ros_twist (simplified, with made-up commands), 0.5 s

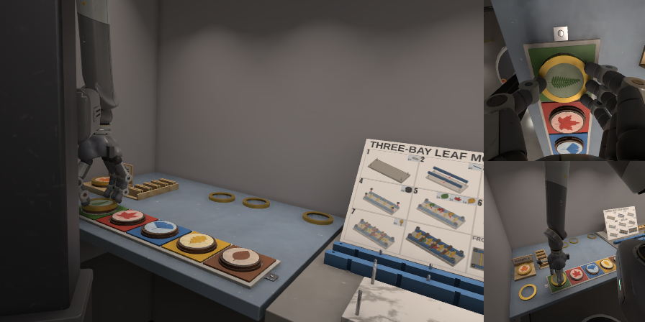R 420 -80 52, 0 0 -100, 56 -83 0, 64, tips 0 -42 176, 30 39 178, 0 46 178, -30 41 178. Base. Camera -583 -176 358, 94 -30 -19, -29 -95 7

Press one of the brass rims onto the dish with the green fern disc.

twist: {linear: {x: 0.001, y: 0.002, z: -0.008}, angular: {x: 0.00, y: 0.00, z: -0.03}}
gripper: {position: 0.070}
thumb: {thumb_x: 0.000, thumb_y: -0.056, thumb_z: 0.008}
index: {index_x: 0.000, index_y: 0.032, index_z: 0.002}
middle: {middle_x: 0.000, middle_y: 0.033, middle_z: 0.003}
ring: {ring_x: 0.000, ring_y: 0.033, ring_z: 0.003}
cmd_vel: {linear: {x: 0.000, y: 0.000}, angular: {z: 0.000}}
